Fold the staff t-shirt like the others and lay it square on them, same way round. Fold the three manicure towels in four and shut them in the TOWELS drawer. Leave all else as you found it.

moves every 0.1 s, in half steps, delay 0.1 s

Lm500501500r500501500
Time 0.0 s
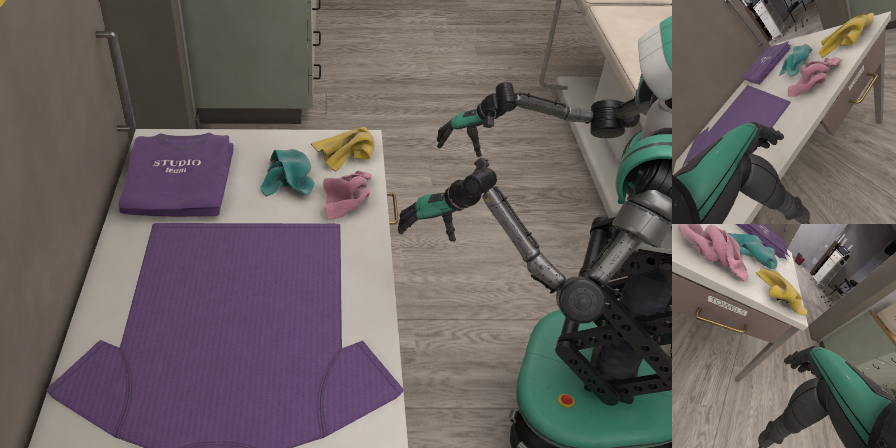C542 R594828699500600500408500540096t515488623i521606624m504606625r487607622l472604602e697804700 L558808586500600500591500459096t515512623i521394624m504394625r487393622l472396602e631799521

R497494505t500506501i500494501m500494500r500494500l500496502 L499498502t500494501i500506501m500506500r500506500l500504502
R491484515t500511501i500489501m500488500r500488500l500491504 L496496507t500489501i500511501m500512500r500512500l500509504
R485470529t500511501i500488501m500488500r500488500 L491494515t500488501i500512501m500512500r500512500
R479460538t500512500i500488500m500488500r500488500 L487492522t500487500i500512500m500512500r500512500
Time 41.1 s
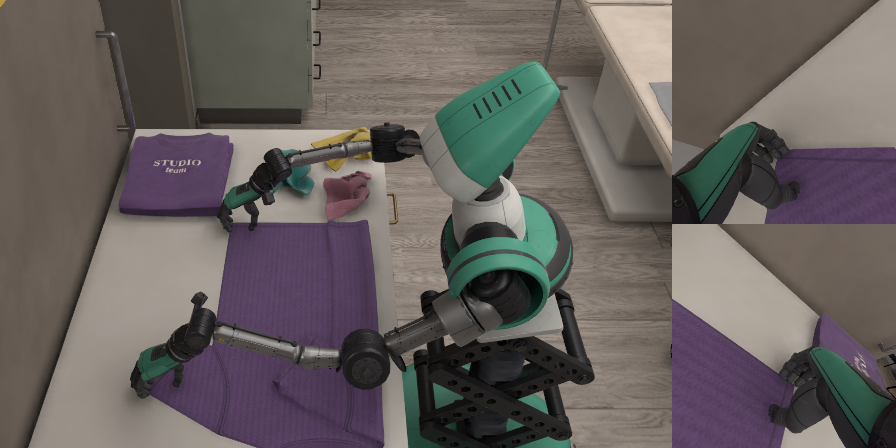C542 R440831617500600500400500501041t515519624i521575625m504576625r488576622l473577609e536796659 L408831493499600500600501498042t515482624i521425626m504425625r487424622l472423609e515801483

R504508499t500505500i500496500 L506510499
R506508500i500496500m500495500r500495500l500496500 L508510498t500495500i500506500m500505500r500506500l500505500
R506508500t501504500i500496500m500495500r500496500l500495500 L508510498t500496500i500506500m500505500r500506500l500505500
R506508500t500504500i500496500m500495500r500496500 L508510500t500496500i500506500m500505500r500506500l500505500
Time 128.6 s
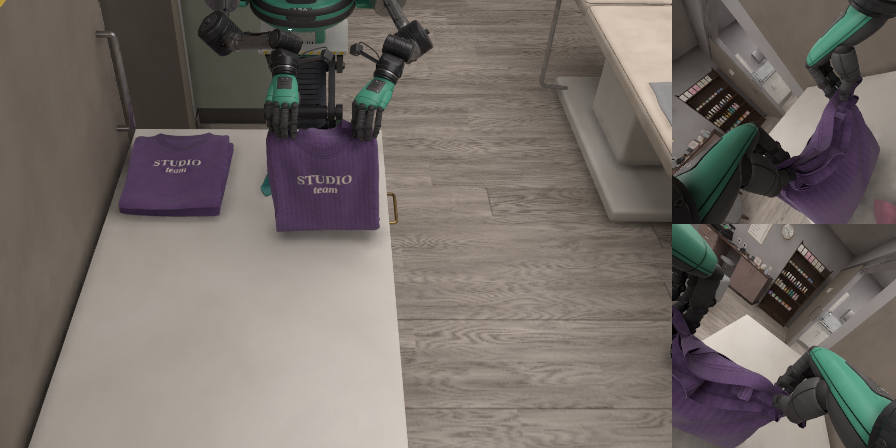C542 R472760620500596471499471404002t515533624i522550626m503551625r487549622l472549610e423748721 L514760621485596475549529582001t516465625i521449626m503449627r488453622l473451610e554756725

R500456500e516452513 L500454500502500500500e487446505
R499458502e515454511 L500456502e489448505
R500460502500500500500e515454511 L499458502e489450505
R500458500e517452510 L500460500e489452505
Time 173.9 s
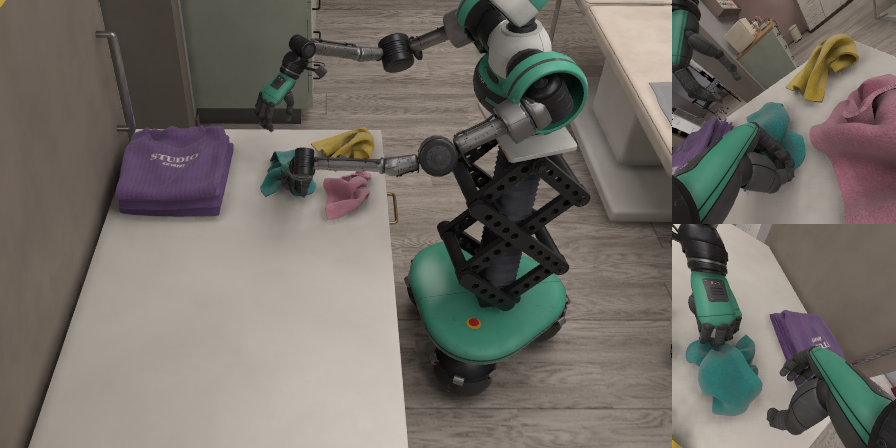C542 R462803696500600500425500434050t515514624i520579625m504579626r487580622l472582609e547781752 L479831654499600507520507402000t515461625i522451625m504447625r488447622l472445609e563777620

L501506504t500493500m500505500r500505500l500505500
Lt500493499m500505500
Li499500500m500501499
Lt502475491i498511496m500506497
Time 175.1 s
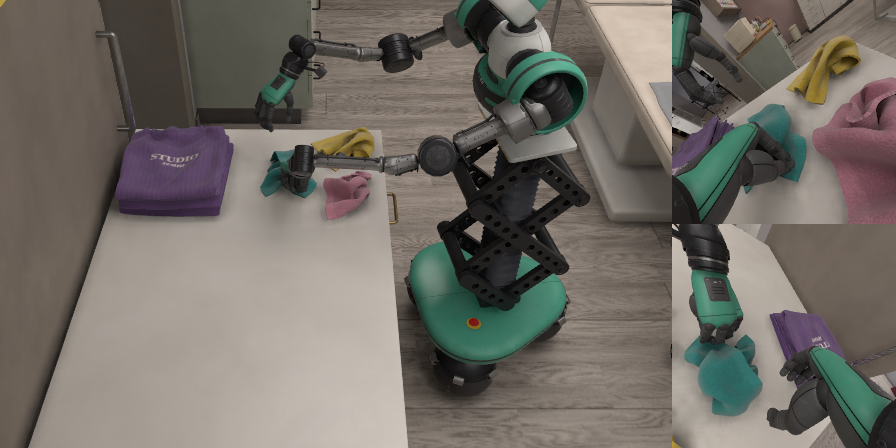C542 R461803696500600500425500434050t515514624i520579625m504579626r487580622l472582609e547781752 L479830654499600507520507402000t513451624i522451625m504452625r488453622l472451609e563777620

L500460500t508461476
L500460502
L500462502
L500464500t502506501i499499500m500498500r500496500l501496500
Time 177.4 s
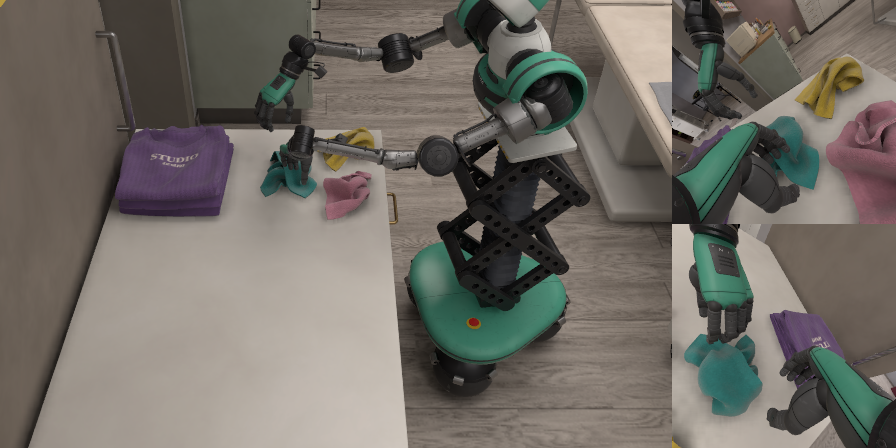C542 R461803696500600500425500434050t515514624i520579625m504579626r487580622l472582609e547781752 L479817655499600506519506402048t514485624i522422627m503423625r488424622l472422609e563775618

L500504502498502500500t501499500
L500504502i499501500
L500502502
L501502504
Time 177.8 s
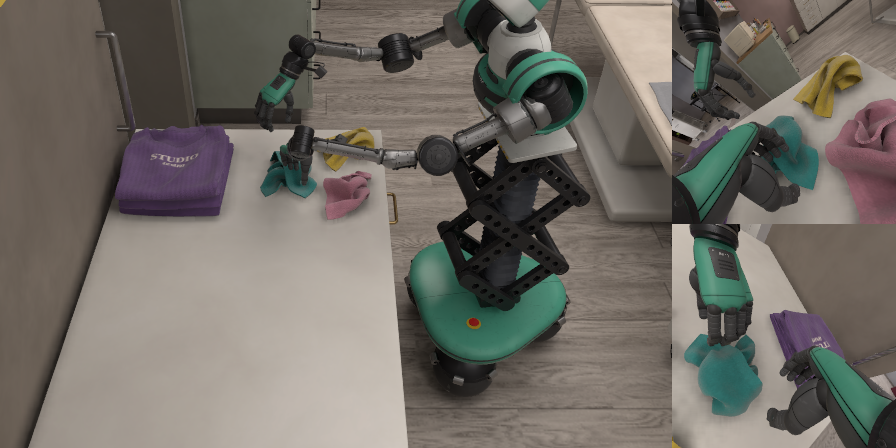C542 R461803696500600500425500434050t515514624i520579625m504579626r487580622l472582609e547781752 L479818656499600505518505402048t514485624i522421626m504422625r488422622l473420609e563775618

L501504504500502498500
hold
L499502504498502500500
hold
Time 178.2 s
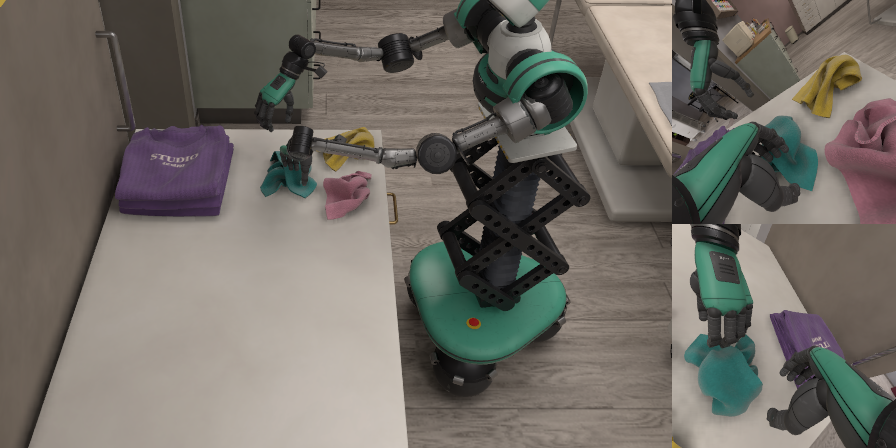C542 R461803696500600500425500434050t515514624i520579625m504579626r487580622l472582609e547781752 L479819656500600505517505402048t514484624i521422626m504422625r488422622l473420609e562774619

L500502502
hold
L500500500
hold
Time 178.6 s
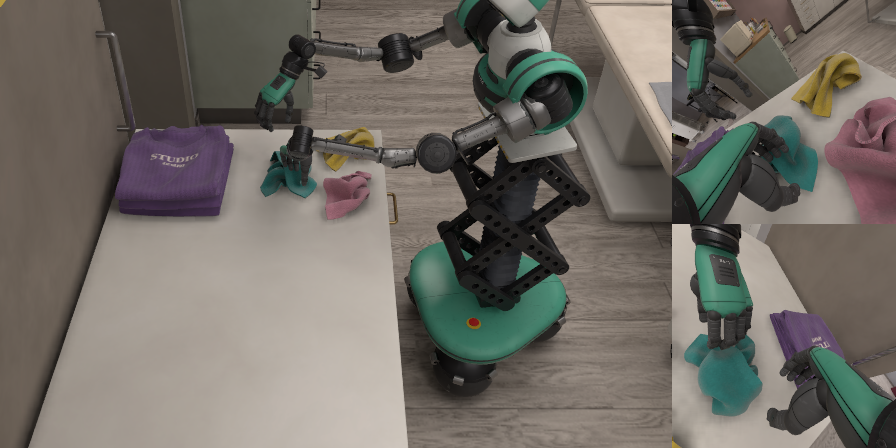C542 R461803696500600500425500434050t515514624i520579625m504579626r487580622l472582609e547781752 L479819656499600504517504401048t514484624i521422626m504422625r488422622l473420609e562775619

hold
L500500500
L500506500
L500512500
L502522500
L502528500
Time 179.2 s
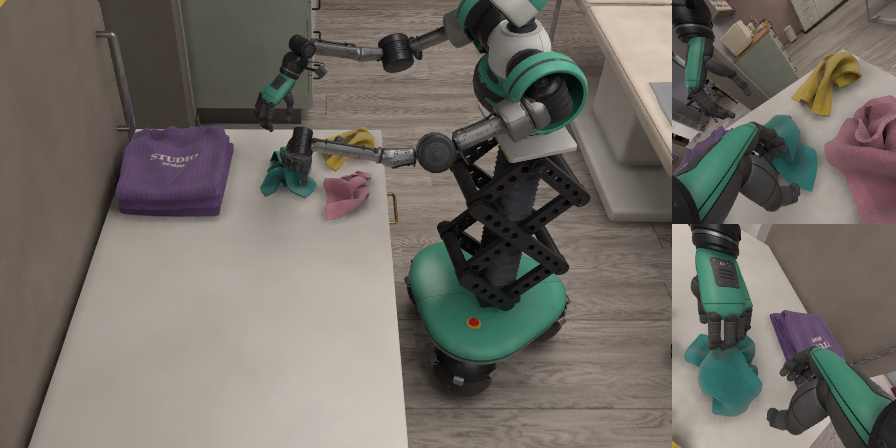C542 R461803696500600500425500434050t515514624i520579625m504579626r487580622l472582609e547781752 L479820657499600504517504401048t514484624i521422626m504422625r488422622l473420609e562774620

L500530500
L500530500
L500524500
L502518500
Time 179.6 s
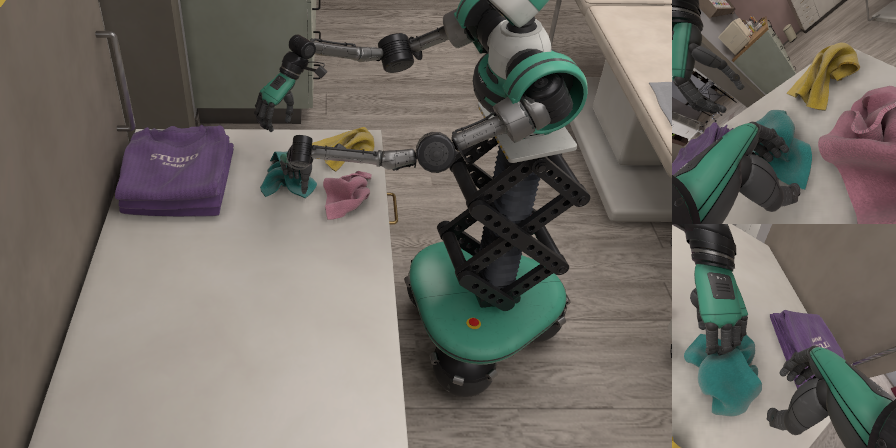C542 R461803696500600500425500434050t515514624i520579625m504579626r487580622l472582609e547781752 L479827656499600504517504401048t514484624i521422626m504422625r488422622l473420609e562775621

hold
hold
L500500500
hold
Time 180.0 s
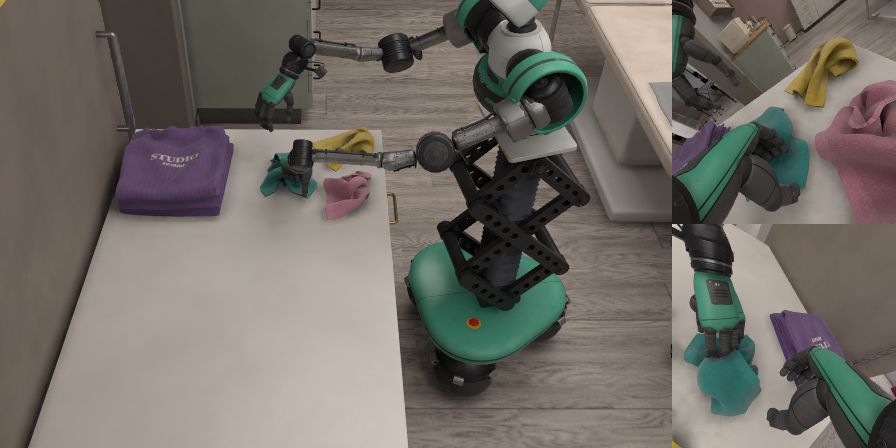C542 R461803696500600500425500434050t515514624i520579625m504579626r487580622l472582609e547781752 L479829656499600504517504401048t515484624i521422626m504422625r488422622l473420609e562775622

Li500500499
L500502500
L500504500
L500506500
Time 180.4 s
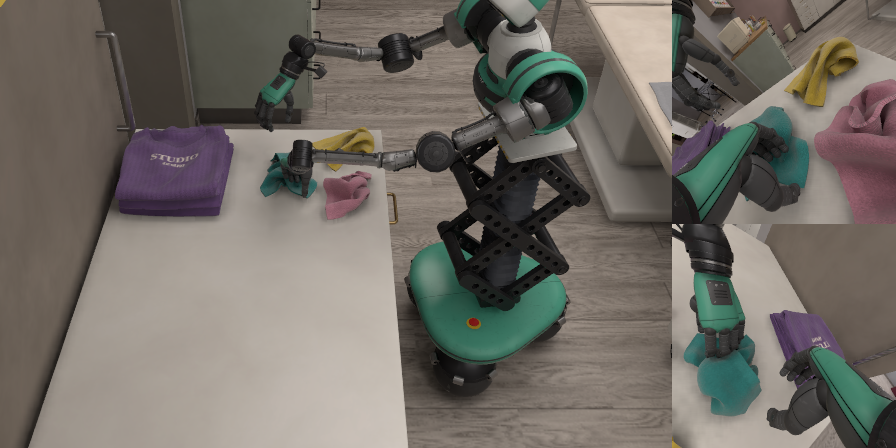C542 R461803696500600500425500434050t515514624i520579625m504579626r487580622l472582609e547781752 L479830657499600504517504401048t515484624i521422625m504422625r488422622l473420609e562775622

L500506500
L500508500498500499500
L500508500m501501500
hold
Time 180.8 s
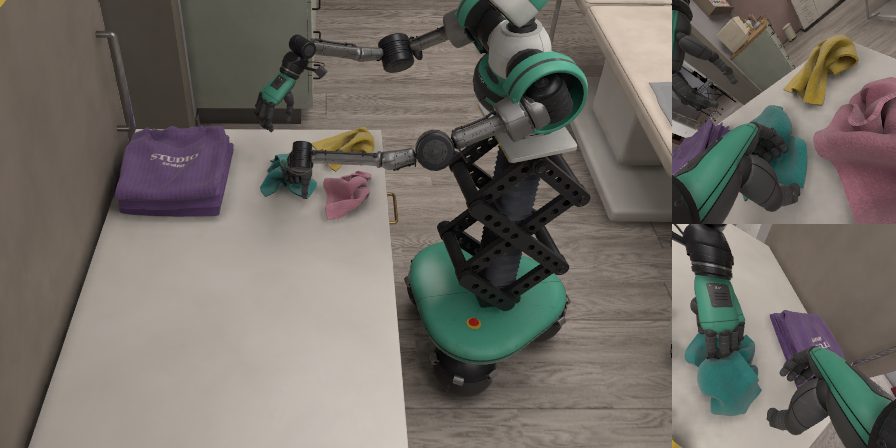C542 R462803696500600500425500434050t515514624i520579625m504579626r487580622l472582609e547781752 L479831657500600504517504401047t515484624i521422625m504422625r488422622l473420609e562775623

L502506500500500500500i500500501
L502508500
hold
hold
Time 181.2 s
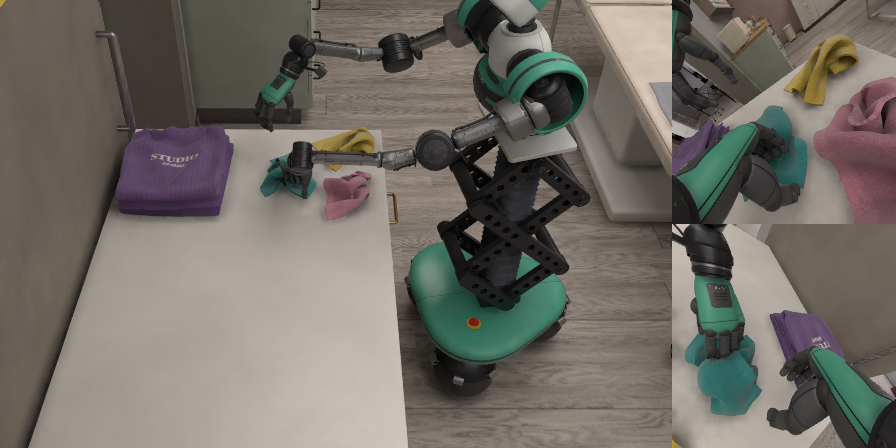C542 R462803696500600500425500434050t515514624i520579625m504579626r487580622l472582609e547781752 L479831657499600504517504401047t515484624i521423625m504422625r488422622l473420609e562775623

L500508502500500500500
L501508504504500501500
L501508506508500500500m500499500
L500508506510500499500i500497500
L500506508509500502500m499498500
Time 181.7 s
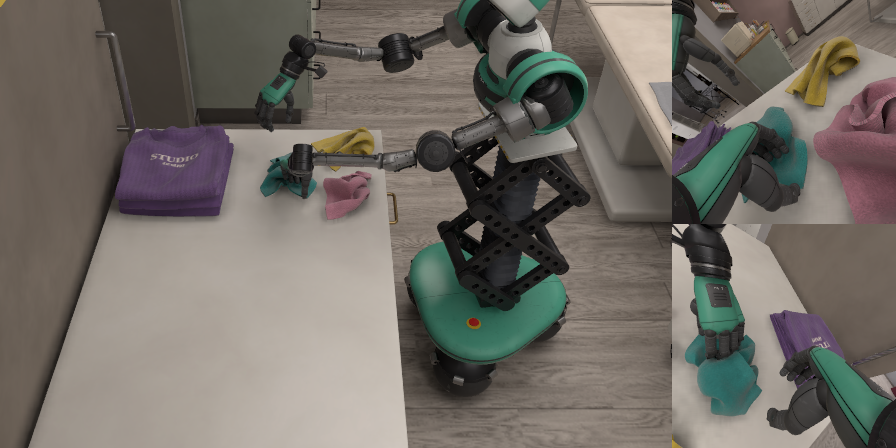C542 R462803696500600500425500434050t515514624i520579625m504579626r487580622l472582609e547781752 L479831657498600508517508402046t514485624i521424625m504423625r488422622l473420609e562775623

hold
Li500498500
L500508502t501499501
hold
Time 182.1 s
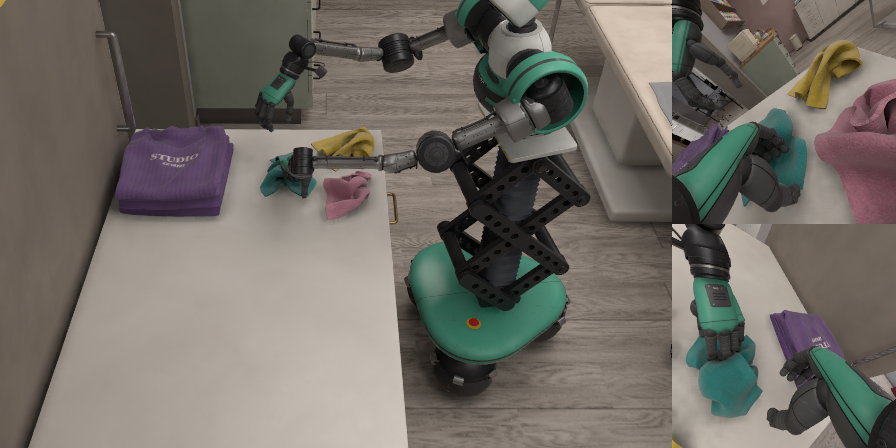C542 R462803696500600500425500434050t515514624i520579625m504579626r487580622l472582609e547781752 L479831658497599512517512402048t514485624i521422625m504422625r488422622l473420609e562776623

Lt501498501
hold
Lm501500500
hold
Lt501498500
hold
Lt500494499i500504500m500504500r500505500l500505500
L501508504i500505500m500505500l500506500
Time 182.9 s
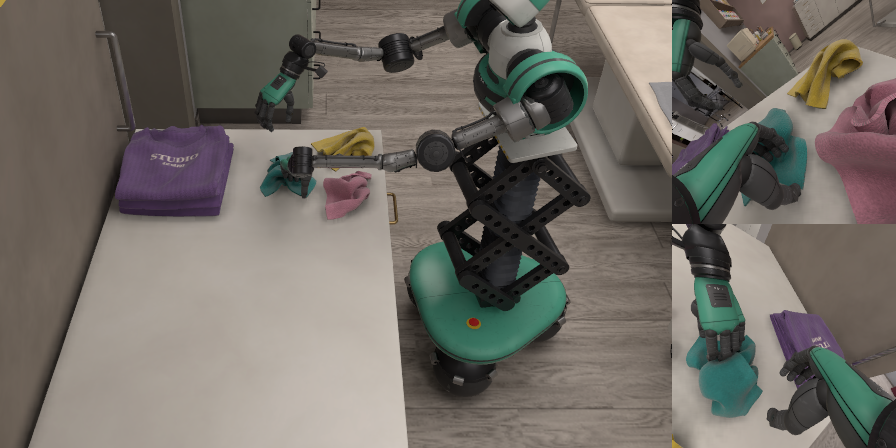C542 R462803696500600500425500434050t515514624i520579625m504579626r487580622l472582609e547781752 L478831658497599511517512402048t515485625i521422625m504422625r488422622l473420609e562775623

L501508506t500495500r500505500l500506500
L501506506t500496500i500505500m500505500r500505500l500506500
L501506504t500497500i500505500m500505500r500505500l500505500
L501508504t500496500i500505500m500505500r500505500l500505500
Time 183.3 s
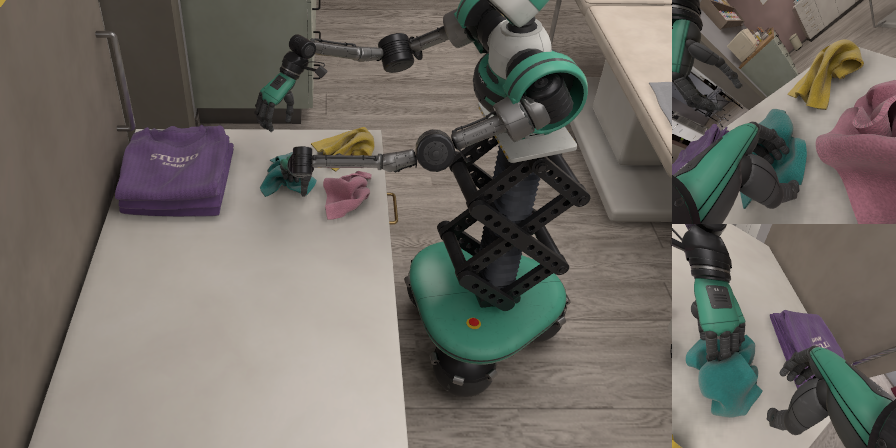C542 R462803696500600500425500434050t515514624i520579625m504579626r487580622l472582609e547781752 L478831659497599512517512402039t515480624i521426625m504427625r488428622l473427609e562776623

L501508504t500496500i500505500m500505500r500505500l500505500
Lt500496500i500505500m500505500r500505500l500505500
L500508502t500496500i500505500m500505500r500505500l500505500
L500508502t500496500i500505500m500505500r500506500l500505500
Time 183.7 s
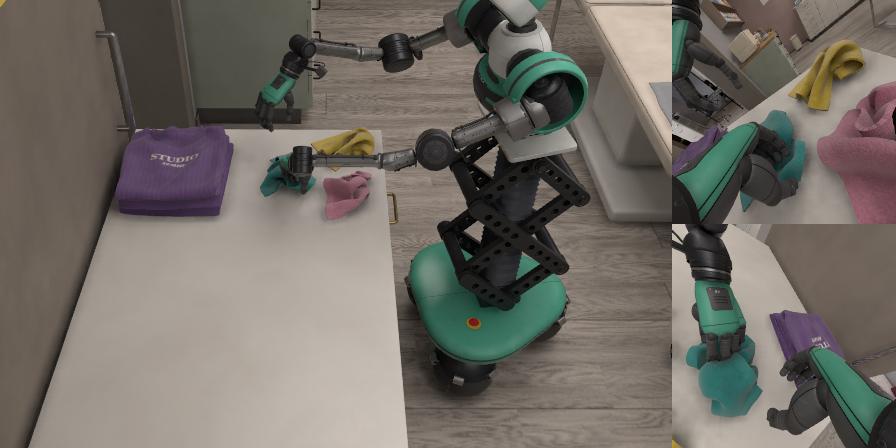C542 R462803696500600500425500434050t515514624i520579625m504579626r487580622l472582609e547781752 L478831660497599512517513402030t515476624i521430626m504432625r488434622l472433609e562775624

L500508502t500496500i500506500m500505500r500506500l500505500
Lt500496500i500506500m500505500r500506500l500505500
L500510500t500496500i500506500m500506500r500506500l500505500
L500510502t500496500i500507499m500506499r500506500l500505500
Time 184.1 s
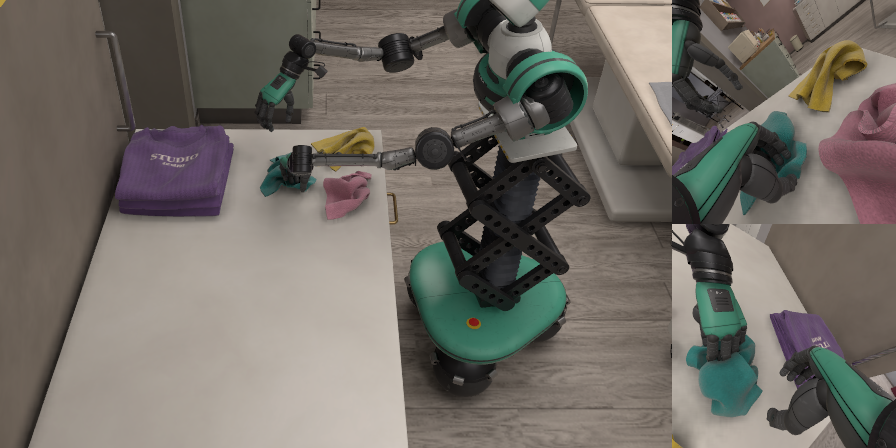C542 R462803696500600500425500434050t515514624i520579625m504579626r487580622l472582609e547781752 L478831661497599513516513402020t515471624i521435626m504437626r488441622l472440609e561775624

Lt500495500i500508499m500506499r500506500l500505500
L502510500t500495500i500507499m500506499r500506500l500505500
L502510500t500495500i500501500m500505500r500506499l500505500
L502512500t500495500m500505500r500505499l501505500
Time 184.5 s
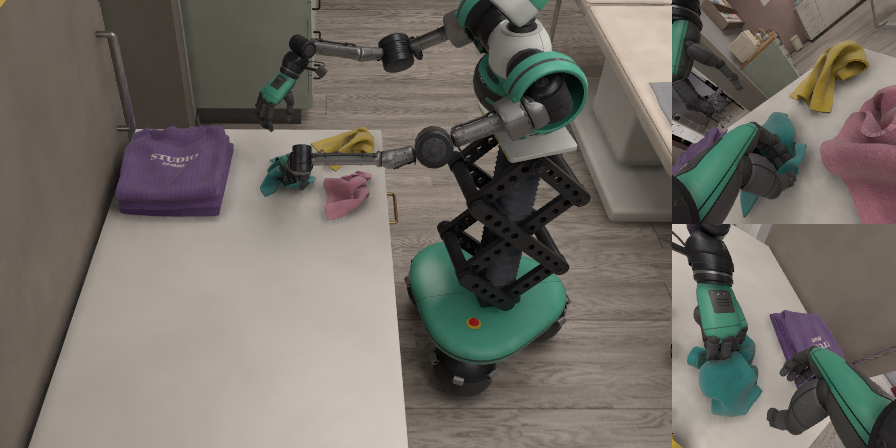C542 R462803696500600500425500434050t515514624i520579625m504579626r487580622l472582609e547781752 L478831662497599513517513402010t515466625i521440626m504443625r488448622l472446609e561775625

L502510500t500494500m500505500
Lt500493500m500504500
Lt500492499m500501499l500501500
Lt501490498i500503499m500504498r500497500l500497500
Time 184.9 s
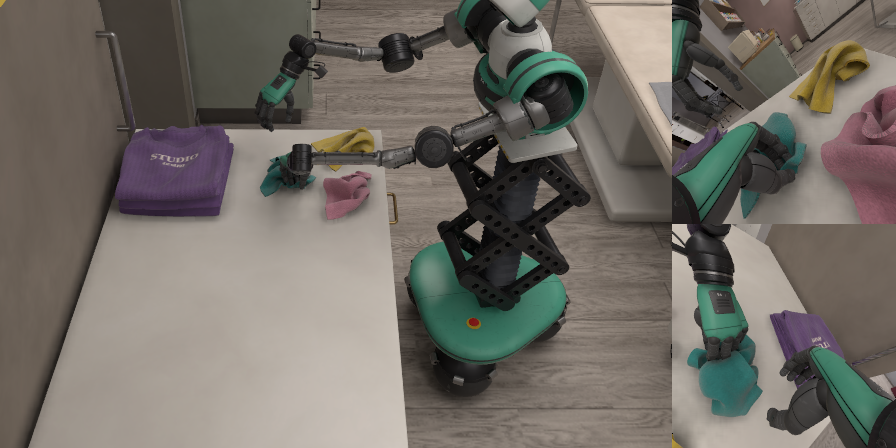C542 R462803696500600500425500434050t515514624i520579625m504579626r487580622l472582609e547781752 L478831662497599513517513402006t515464626i521440626m504445627r488453621l473451609e561774625

L502510500t503476490i499512496m500509496
Lt505463481i499520492m501513494r500498500l500498500
Lt507457475i498523490m501515493
hold
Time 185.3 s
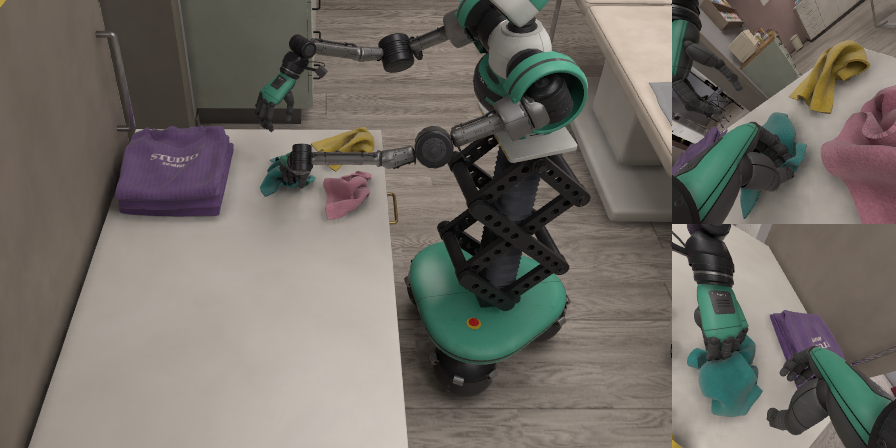C542 R462803696500600500425500434050t515514624i520579625m504579626r487580622l472582609e547781752 L478831662497599513517513402002t514460625i521441625m504445626r488450621l473448609e561774625

hold
Li491515493m503515493r500501500l500501500
L500494500t507461476
L500484500
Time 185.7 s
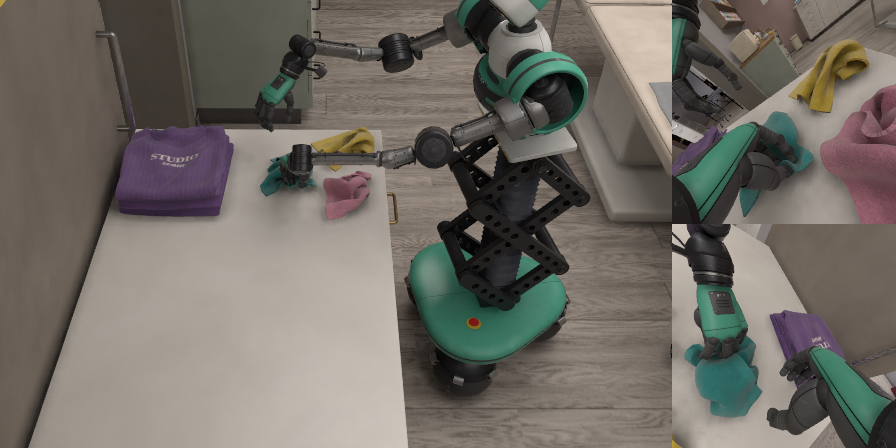C542 R462803696500600500425500434050t515514624i520579625m504579626r487580622l472582609e547781752 L478831662497599512517513402000t513457624i529448624m501446626r488451621l473449609e561775625

L500468500
L501450498i492516492
L503434497
L503430495500494498500i492515493
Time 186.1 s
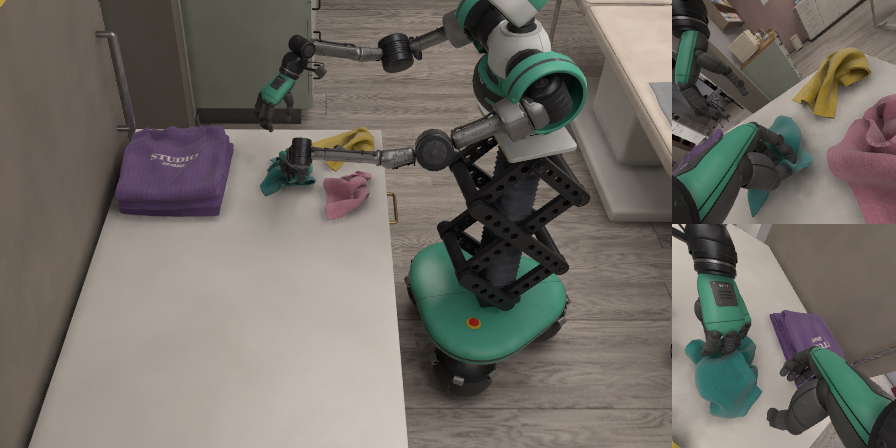C542 R461803696500600500425500434050t515514624i520579625m504579626r487580622l472582609e547781752 L478825662498599512517512402000t513456624i528448624m500446626r488451621l473449609e562775623

L500430494498490499500i491514494
L500432492498486499500r500501500
L501430489500484498500i493515492
L503430487500484498500i500520490m505517492
